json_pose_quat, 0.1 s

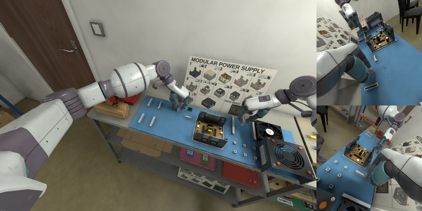R 644 -304 954, 0 1 -100, 8 100 1, 0, tips 22 45 153, 24 75 154, 9 56 78. L 692 34 905, -5 -5 -100, 1 100 -5, 7, tips 22 -39 153, 23 -77 155, 9 -54 89. Base. Head 14 48. Camera 141 19 1517, 64 16 -75, 25 -97 0
{"right": {"position": [0.644, -0.304, 0.954], "rotation": [0.001, -0.040, -0.999, -0.004], "gripper": 0.000, "thumb": [0.022, 0.045, 0.153], "index": [0.024, 0.075, 0.154], "middle": [0.009, 0.056, 0.078]}, "left": {"position": [0.692, 0.034, 0.905], "rotation": [0.026, -0.005, -0.999, 0.024], "gripper": 0.007, "thumb": [0.022, -0.039, 0.153], "index": [0.023, -0.077, 0.155], "middle": [0.009, -0.054, 0.089]}, "base": [0.000, 0.000, 0.000], "head": [0.250, 0.843]}

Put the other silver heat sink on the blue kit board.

{"right": {"position": [0.644, -0.305, 0.954], "thumb": [0.023, 0.054, 0.151], "index": [0.025, 0.065, 0.151]}, "left": {"position": [0.691, 0.034, 0.905], "rotation": [0.026, -0.005, -0.999, 0.026], "gripper": 0.009, "thumb": [0.022, -0.036, 0.153], "index": [0.023, -0.079, 0.155], "middle": [0.009, -0.054, 0.093]}}
